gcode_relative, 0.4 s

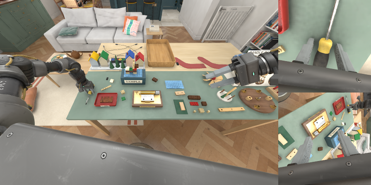R 431 -237 385, 0 71 -70, 0 70 71, 56. L 513 514 15, 0 0 -100, -16 99 0, 46. Base. Head 10 54. Camera 122 13 668, 57 10 -81, 17 -98 0

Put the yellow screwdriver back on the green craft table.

T2 G91 G1 X-0.1 Y0.0 Z45.3
